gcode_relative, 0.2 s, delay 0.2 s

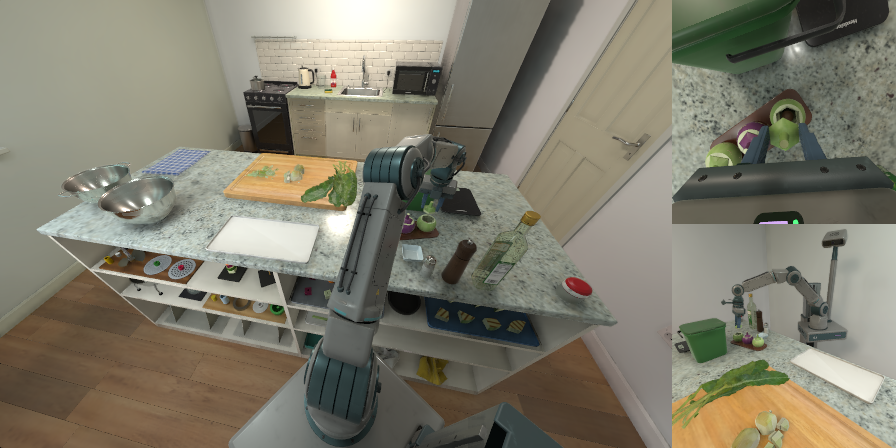R 213 -636 125, 6 -15 -99, -93 -37 0, 41. Base. Head -45 42. Camera -17 91 638, 53 -52 -67, -70 -71 0

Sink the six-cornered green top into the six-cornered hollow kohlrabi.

G91 G1 X0.1 Y0.0 Z-1.4 A0.0 B0.0 C0.0 S40.4
